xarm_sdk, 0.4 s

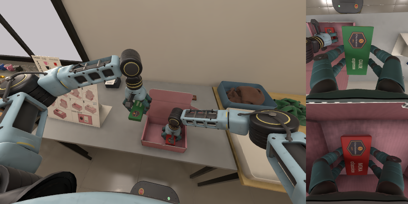R 430 -43 826, -1 0 -100, 0 100 0, 53, tips 19 -36 131, 19 34 131, -19 34 131, -19 -35 131. L 423 139 1087, 0 -1 -100, 0 100 -1, 50, tips 19 34 131, 19 -33 131, -19 -33 131, -19 33 131. Base. Camera 131 15 1479, 65 12 -75, 19 -98 0
right.set_servo_cartesian([429.9, -42.5, 825.9, 180.0, -0.6, -179.9])
right.set_gripper_position(403)
right.move_thumb(18.6, -35.6, 130.7)
right.move_index(18.6, 33.6, 130.8)
right.move_middle(-18.6, 33.8, 131.0)
right.move_ring(-18.6, -35.4, 130.9)
left.set_servo_cartesian([422.8, 138.7, 1087.0, -179.7, -0.1, 179.9])
left.set_gripper_position(381)
left.move_thumb(18.7, 33.6, 130.6)
left.move_index(18.6, -32.7, 131.0)
left.move_middle(-18.6, -33.1, 131.0)
left.move_ring(-18.6, 33.3, 130.9)
base.move(0.0, 0.0, 0.0)

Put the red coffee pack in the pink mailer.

right.set_servo_cartesian([430.0, -42.9, 820.1, 179.9, -0.2, -179.9])
right.set_gripper_position(292)
right.move_thumb(18.6, -27.6, 129.9)
right.move_index(18.6, 20.3, 128.6)
right.move_middle(-18.6, 20.9, 128.5)
right.move_ring(-18.6, -22.3, 129.3)
left.set_gripper_position(269)
left.move_thumb(18.7, 25.8, 129.2)
left.move_index(18.6, -19.3, 128.2)
left.move_middle(-18.6, -19.5, 128.4)
left.move_ring(-18.6, 20.6, 128.4)
base.move(0.2, 0.2, 0.0)
